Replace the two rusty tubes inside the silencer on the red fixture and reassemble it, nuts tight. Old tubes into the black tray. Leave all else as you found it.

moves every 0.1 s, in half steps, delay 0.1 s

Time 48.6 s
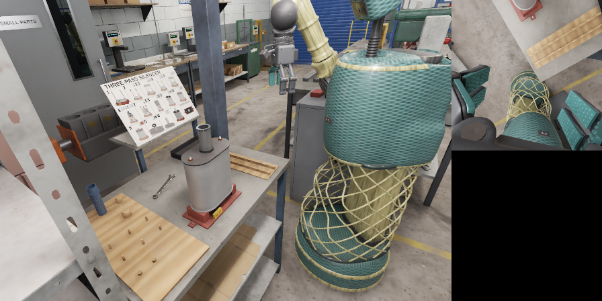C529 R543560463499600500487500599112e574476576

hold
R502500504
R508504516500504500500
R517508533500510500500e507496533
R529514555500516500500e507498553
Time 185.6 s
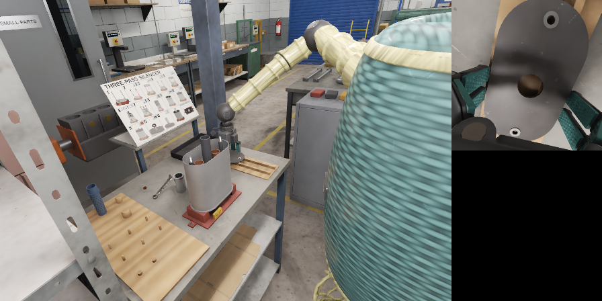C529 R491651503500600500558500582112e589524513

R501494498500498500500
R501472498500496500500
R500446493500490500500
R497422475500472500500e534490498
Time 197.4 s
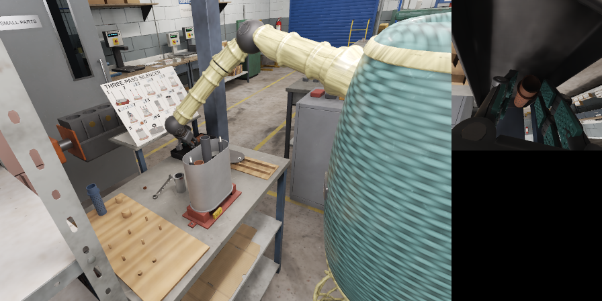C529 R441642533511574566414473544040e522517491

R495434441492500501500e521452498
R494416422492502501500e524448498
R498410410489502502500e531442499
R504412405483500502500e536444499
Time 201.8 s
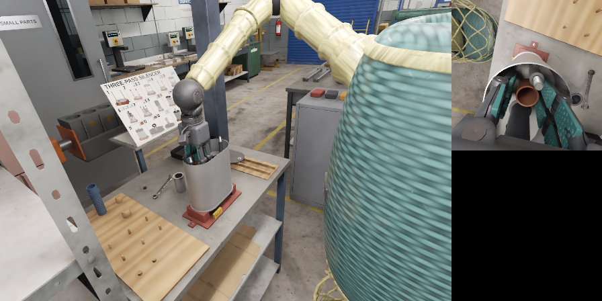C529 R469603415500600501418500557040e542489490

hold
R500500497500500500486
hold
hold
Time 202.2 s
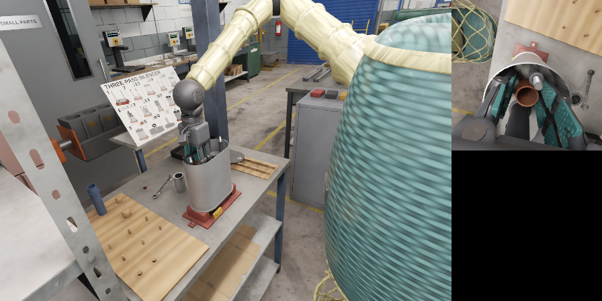C529 R469603415500600500418500557032e542489490

hold
R500494500
R500472500500500500497
R500444500
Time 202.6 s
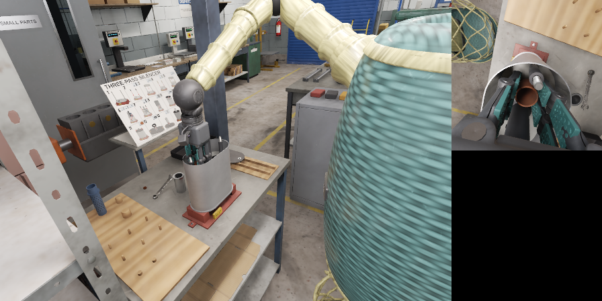C529 R469602415500600500418500557029e544488490

R501412498e537470501
R500390497e546466499
R498380499e546462495
R498378499e546462492
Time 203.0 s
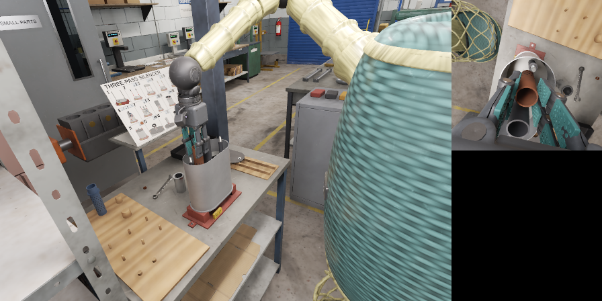C529 R469582415500600500418500557029e553480490

R498378499e540464490
R498386499e534468488
R494408501
R487434508
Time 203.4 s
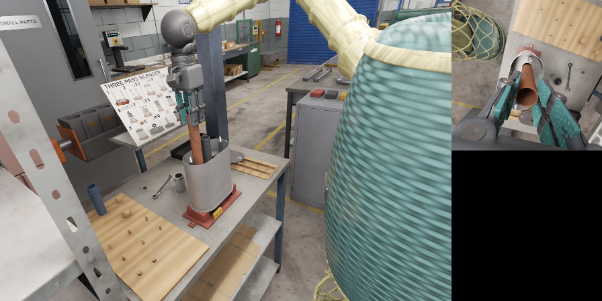C529 R469559415500600500418500558029e560475488

R469460524
R452482544
R436502565e480522510
R428514581500500500500e475532516
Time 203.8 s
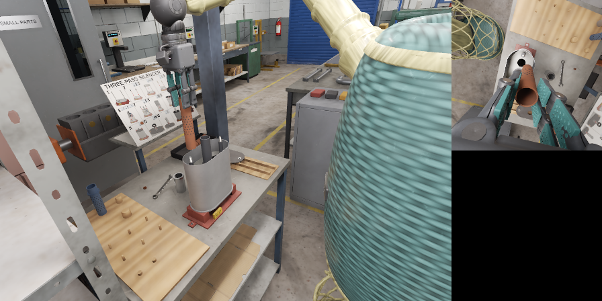C529 R461550422500600500418500558029e559474488

R430526593e478532516
R435534599e479532514
R446540602507500498500e476528509
R453544602512502494500e470522503
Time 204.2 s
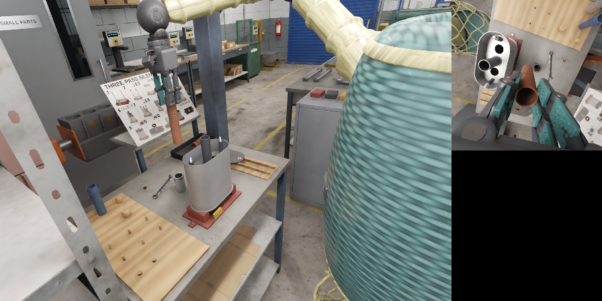C529 R447556444501600500418501558029e554481491

R460550605516502492500e467516497
R466552607520502490500e465514493
R479554607524504488500e463514492
R488558606527504488500e463514492
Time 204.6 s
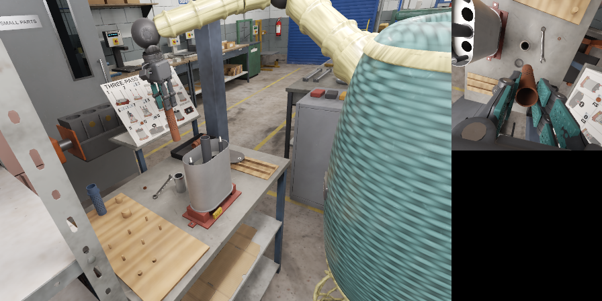C529 R439566464508599510419500559029e548484490

R495560606527502488500e462514491
R503564605528502486500e466516492
R511568601528504486500e468520496
R519570597528504486500e470524497
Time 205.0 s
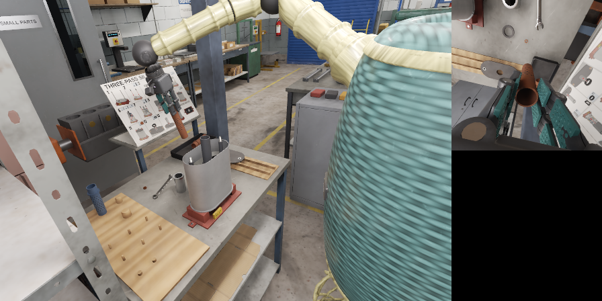C529 R438581491520593531421497561029e538489488

R524574594527502488500e474526501
R531578589524502488500e476530502
R534578578521502488500e479532504
R532574567519500492500e482534507
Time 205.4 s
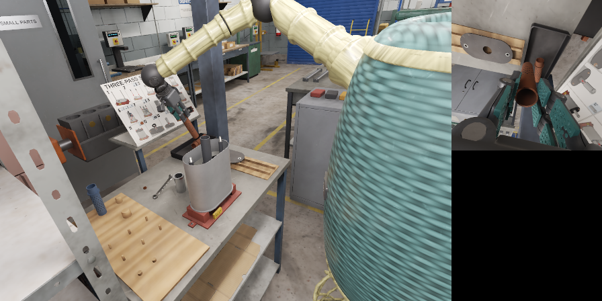C529 R443596509528585544422494562029e534494489

R527560551514500495500e490528507
R521544531507500498500e495520506
R512522514e499512504
hold
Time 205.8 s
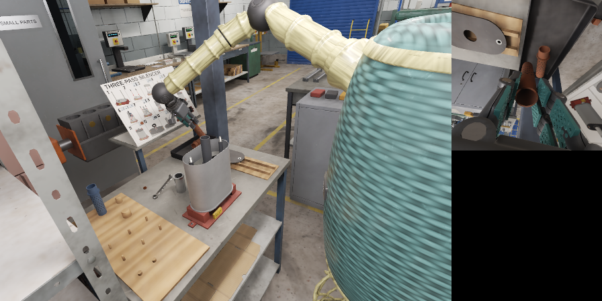C529 R449611522533579552422492561029e532501491

R502498497
hold
hold
hold
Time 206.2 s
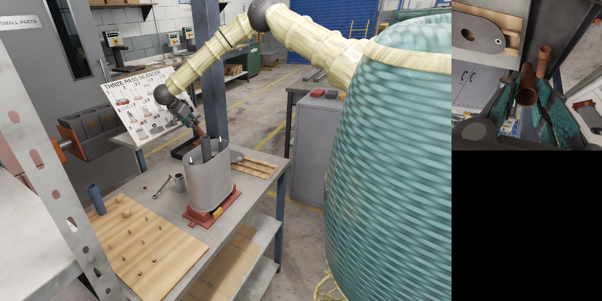C529 R449611522532579552421492561029e532501491

R500498497503500500500
R501496496
hold
hold
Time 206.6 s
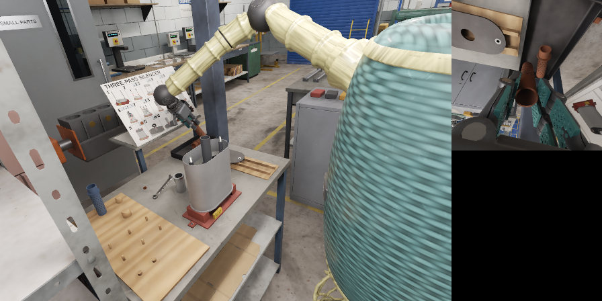C529 R450611522532579553421491561029e532501491

hold
R504512511
R509526522
R511534526
R510532523
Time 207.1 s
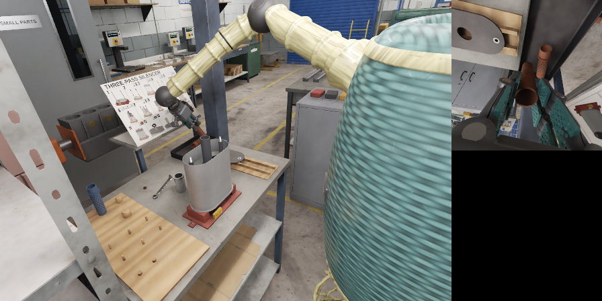C529 R450614524532579553421491561029e532502491

R508528513e498522509
R500526503
R491526488
R481528478
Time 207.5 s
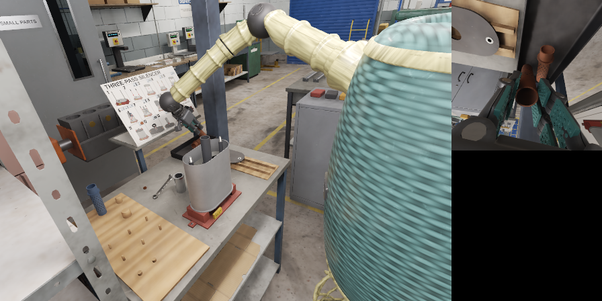C529 R451621528533578553422491561029e529507492

R478530473498500499506
R479534474
R480536477e479524494
R481538478e482526497
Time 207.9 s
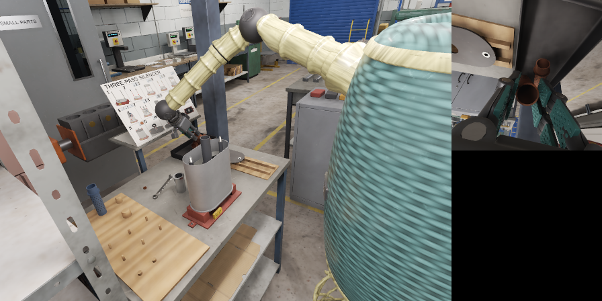C529 R447628522534577554421491561030e521512488

R482540481e482528497
R483540482
R486542485
R487542488
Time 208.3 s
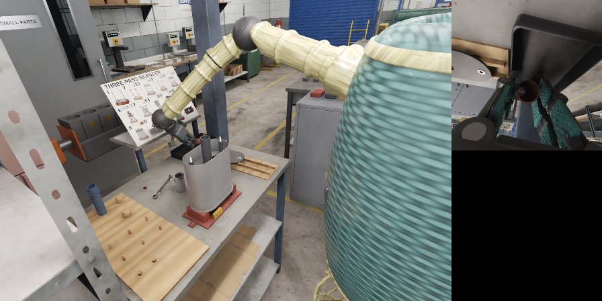C529 R443637519534577554421492561031e516517486

R490542490
R492538491e488528499
R495524494
R498506499
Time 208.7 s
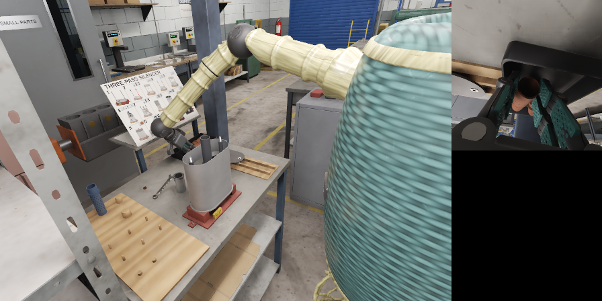C529 R440645517533578553421492561031e512523485

hold
hold
hold
hold
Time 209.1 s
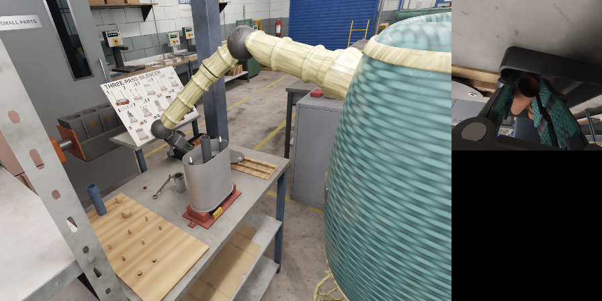C529 R440645517533578553421492561031e512523485

R500500500499500502510
R501500498499500502507
hold
hold
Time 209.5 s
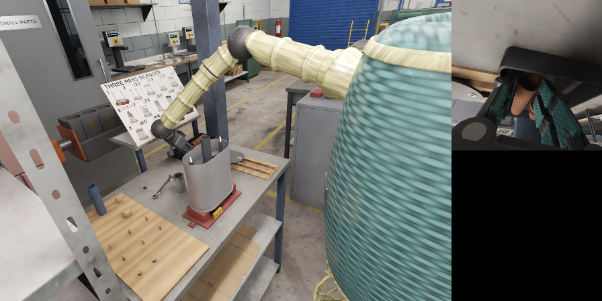C529 R440646517533579553422492562039e513523485

R498498499
R493482490
R485462474
R471440453499500502500e495466486
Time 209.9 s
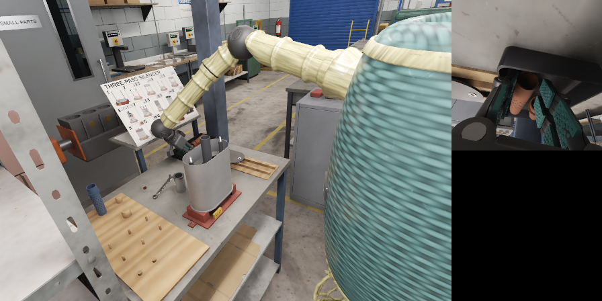C529 R439643515533579552422492561038e512520484

R459424434493500502500e496460485
R449422421489500504500e492462481
R441430413485498506500e485466476
R433438407484498508500e482478477
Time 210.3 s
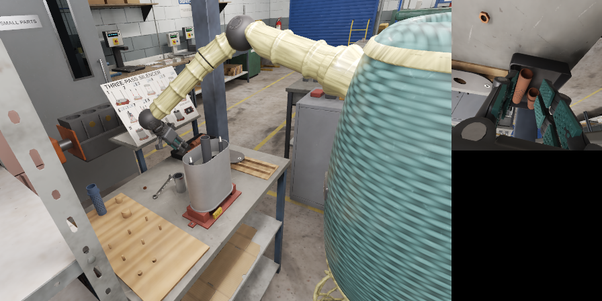C529 R430628500530583548421493561038e510512480

R431442403483498510500e478484476
R429448401480498510500e475488473
R428450400479498512500e475490473
R429454399479498512500e477496475
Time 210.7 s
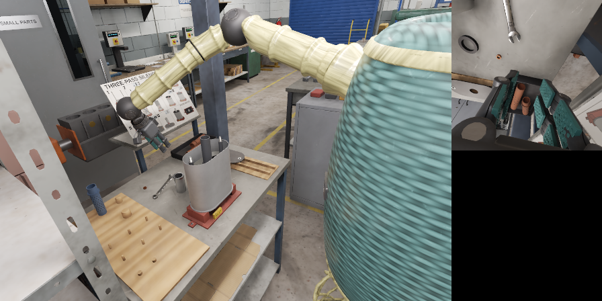C529 R414615479523590537421495561038e505508474

R427456397478498513500e473498472
R426460399478498513500e470502470
R426460399478496513500e469504469
R426464396479496512500e464512465
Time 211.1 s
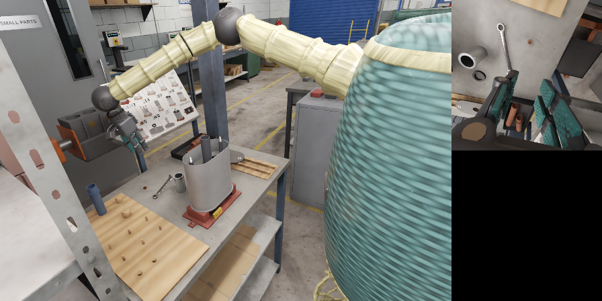C529 R398606457514597522420498560038e499508468

R426468396479498512500e460514460
R424472395482498511500e458514453
R423478396483498512500e454518448
R431490405486498509500e460522450
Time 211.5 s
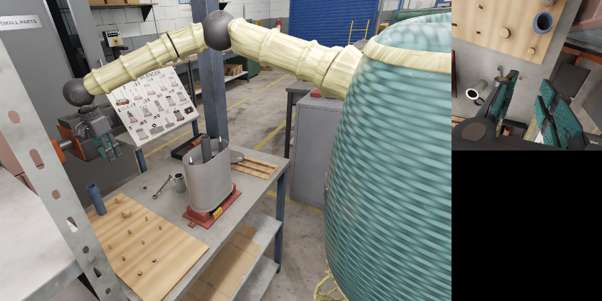C529 R381599434506600508419500558038e489512457

R444506422490498507500e462526454
R463524449492500507500
R482536477495500504500
R495530494
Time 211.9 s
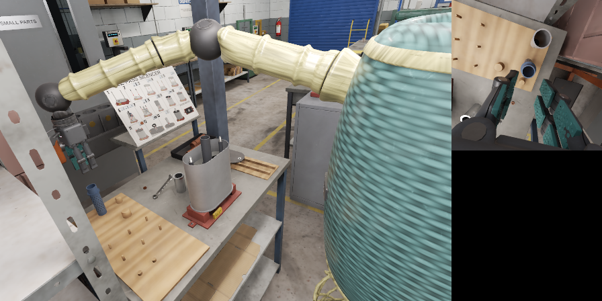C529 R371601420501600501418500558038e483517449

hold
R501502498
R501500498
R500500500499500502506
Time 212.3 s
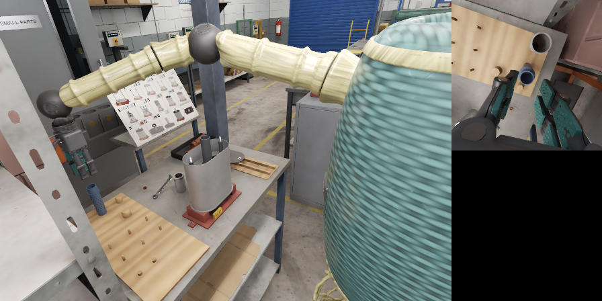C529 R370604419501600500418501557038e482518449

R500516500
R501540498500500503500
R501556496e493530502
R500562497e492536501
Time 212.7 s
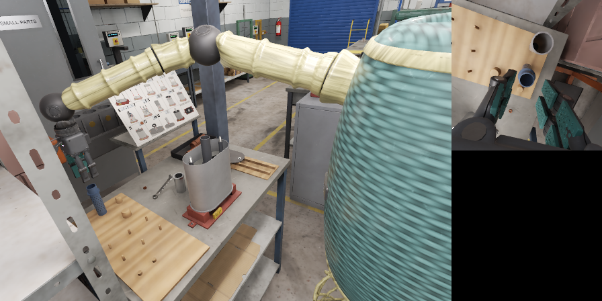C529 R370608419499600500418500557044e482519450

R501558498e490530497
R501546498e493528500
R501528498e494516498
Re500502500
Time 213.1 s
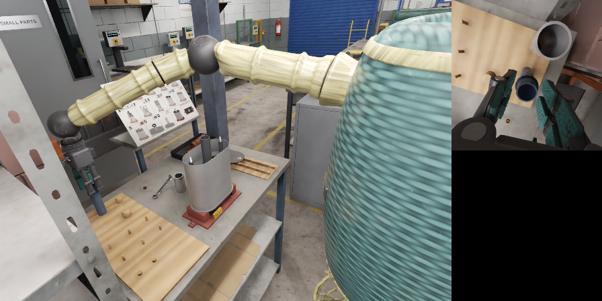C529 R370620419499600500418500557044e481527450

hold
hold
R500500500500500500479
hold
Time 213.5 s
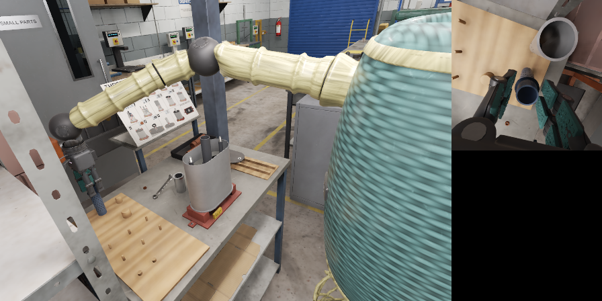C529 R370622419499600500418499557044e481527450

hold
hold
hold
R501480498500500500492
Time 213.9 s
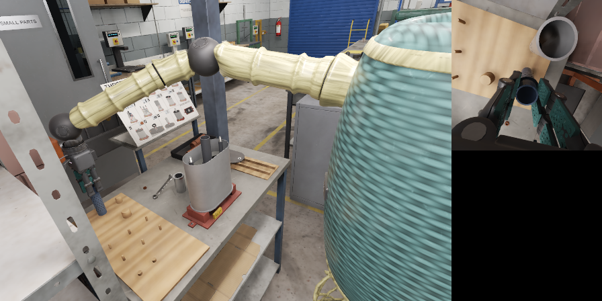C529 R370622419499600500418499557028e480527450

R500454500
R500432500
R503422502e511464506
R514428515e520466520
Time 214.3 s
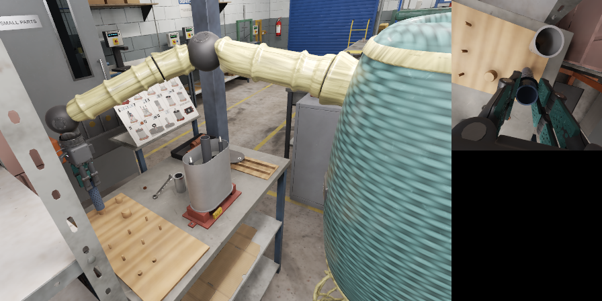C529 R371611419499600500418499557028e482520450

R527438533
R547440551
R566436562
R579436568e576454575
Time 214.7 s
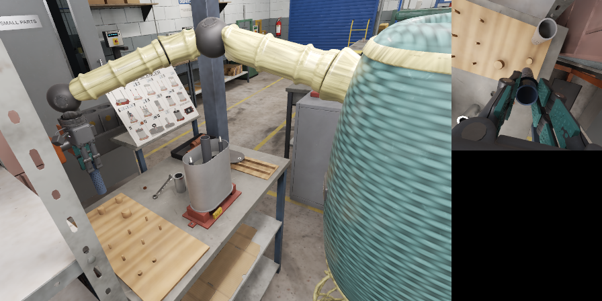C529 R376599425499600500418499558028e489513457

R586438565e583458576
R593442560500498497500e587458571
R597442554e591460566
R602444544e594464561
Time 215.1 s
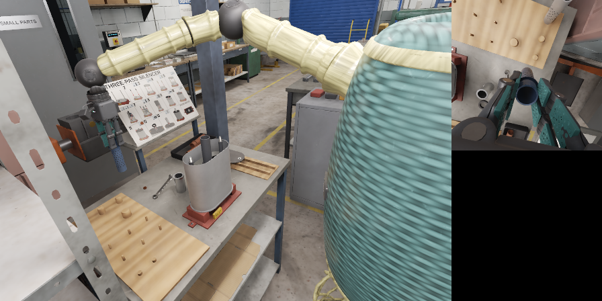C529 R398585441499600500418499557028e513500477

R603444536e598466556
R607444528e600468550
R610446520e601474546
R613448510e600480543
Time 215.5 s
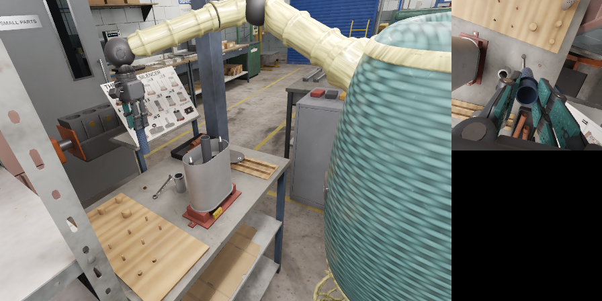C529 R418574448498600500418499557028e530494487

R614448501e599484538
R613452490e596488532
R613456483e591494529
R613458473e588494524
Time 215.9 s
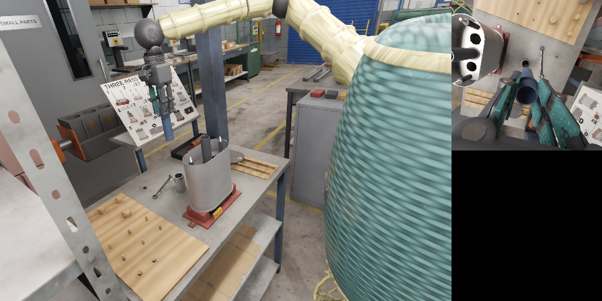C529 R443564448498600500418499557028e553491496

R612462464e583498520
R607470455e572502514
R601480449e562504511
R582496452e544504508
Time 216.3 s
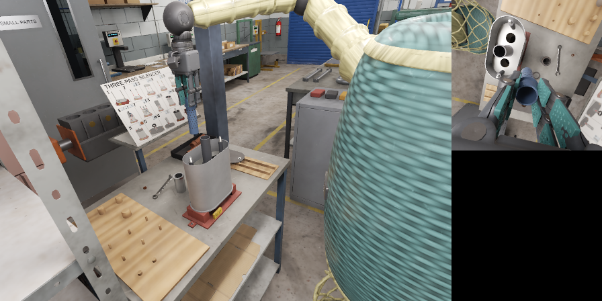C529 R470556440498600500418499557028e575491501

R557510461e524504505
R532532474500500497500e506510505
R511552488e494516505
R502560497e490518507
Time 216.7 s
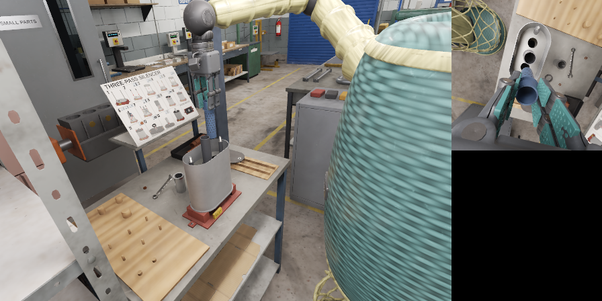C529 R481560432499600500418499557028e578493502

R500554500e490518507
R501534498
R501512498
hold
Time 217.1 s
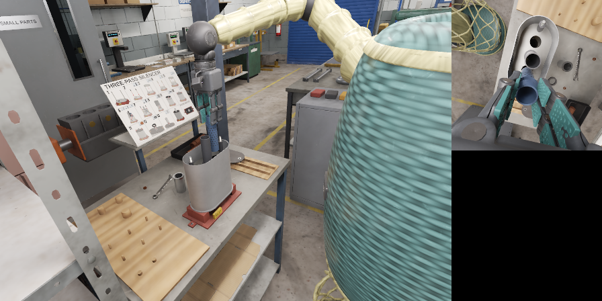C529 R481570433500600500418500557028e577496503

R500498497
hold
hold
hold
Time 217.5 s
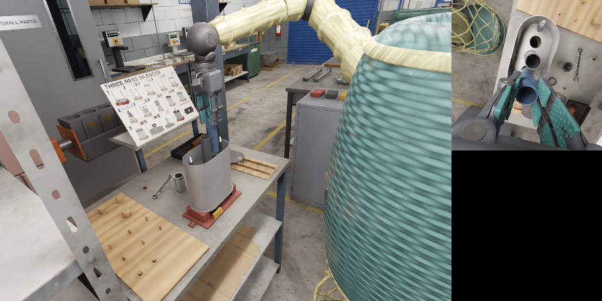C529 R481571432500600500418500557028e577496503

R500500500
R500506500
R500510500
R500510500
R501510498
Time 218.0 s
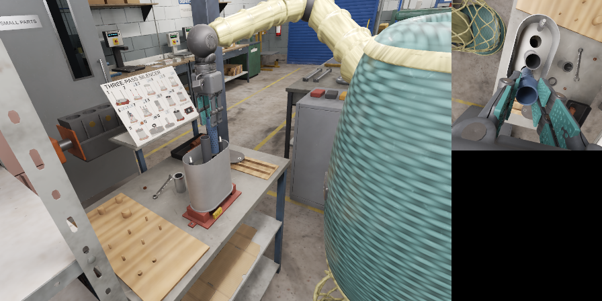C529 R481572433500600500418500557028e576496504

R503510500
R502508501
R500508500
R500510500
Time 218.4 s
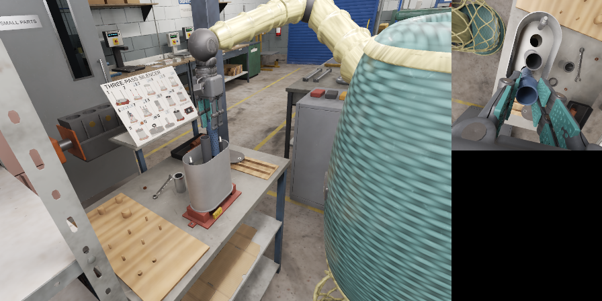C529 R481575433500600500418500557028e576497504

R500510500
R501508498
R501508498499500502500
R501510498
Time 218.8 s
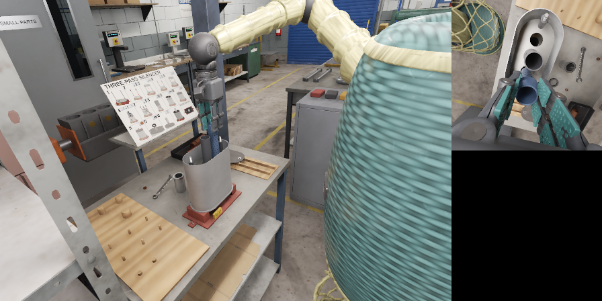C529 R482577433500600499418500557028e576498504

R501510498
R498510499
R500498497
hold
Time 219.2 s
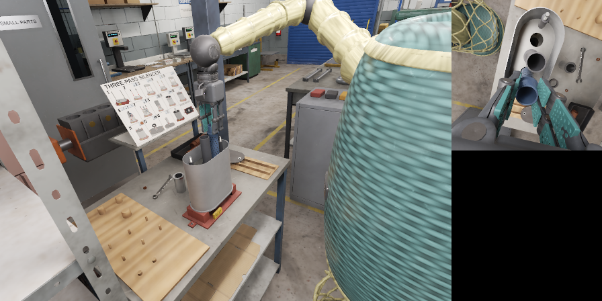C529 R482578433499600499418499557028e576498504

R500500500
hold
hold
hold
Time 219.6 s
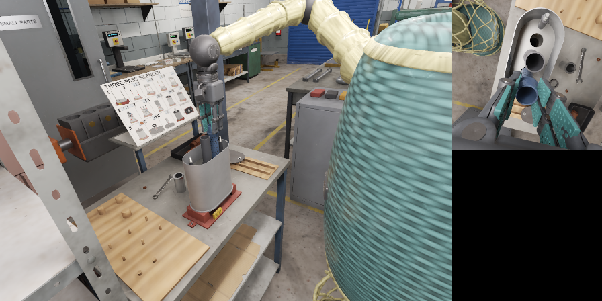C529 R482578433499600499418500557028e576498505

hold
R500500497
hold
R501502498
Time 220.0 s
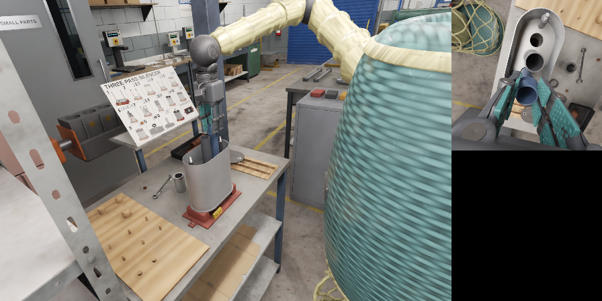C529 R482578433499600499418500557028e576498504

hold
R503500500
hold
R502502501
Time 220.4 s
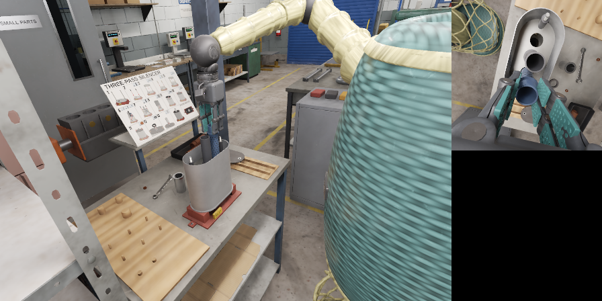C529 R482578433498600499418499557028e577498505

R500502503500500497500
R499500502
R497502500
R497502500
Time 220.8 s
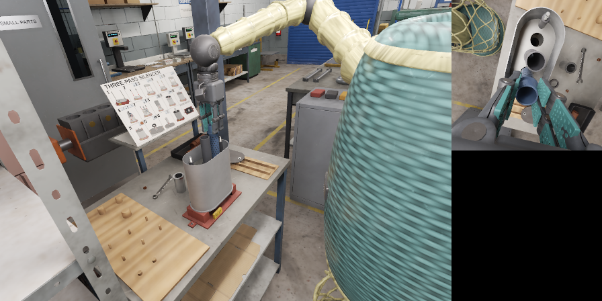C529 R482578434499600498418500557028e577498505

R497500498
hold
R498502496
hold
